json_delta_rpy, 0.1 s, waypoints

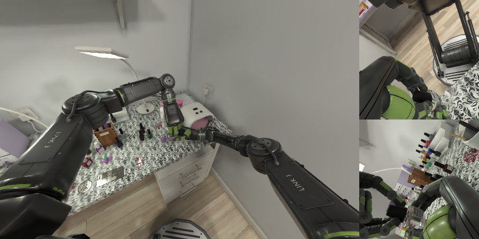R 479 91 868, -72 66 21, 65 75 -12, 30, tips 15 21 125, 24 66 125, 7 66 126, -10 43 56, -22 42 51. L 471 92 907, -2 -2 -100, 90 43 -3, 14, tips 19 -31 125, 23 -60 125, 5 -60 126, -10 -43 56, -22 -42 51. Base. Head 7 42. Camera 107 11 1330, 73 9 -68, 12 -99 0

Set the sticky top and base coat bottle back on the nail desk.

{"right": {"position": {"x": 2.0, "y": 0.2, "z": 0.0}, "rotation": {"roll": 0.2, "pitch": 0.9, "yaw": 4.0}, "grip": 0.16, "thumb": {"thumb_x": 6.6, "thumb_y": 39.2, "thumb_z": -15.1}, "index": {"index_x": -2.6, "index_y": -19.0, "index_z": -6.5}, "middle": {"middle_x": -1.3, "middle_y": -16.9, "middle_z": -6.4}, "ring": {"ring_x": -0.2, "ring_y": -0.6, "ring_z": 0.1}, "little": {"little_x": 0.8, "little_y": -0.9, "little_z": 0.8}}, "left": {"position": {"x": -0.5, "y": -0.3, "z": 0.1}, "rotation": {"roll": -0.1, "pitch": 0.4, "yaw": -7.8}, "grip": 0.01, "thumb": {"thumb_x": -9.1, "thumb_y": -24.0, "thumb_z": -9.0}, "index": {"index_x": -1.6, "index_y": 11.8, "index_z": -4.3}, "middle": {"middle_x": 0.2, "middle_y": 12.5, "middle_z": -5.9}, "ring": {"ring_x": 0.4, "ring_y": 1.2, "ring_z": 1.0}, "little": {"little_x": 0.9, "little_y": 1.2, "little_z": 1.5}}, "base": {"forward": 0.6, "left": -0.6, "turn_left": 0.0}, "head": {"pan": -1.1, "tilt": -0.6}}
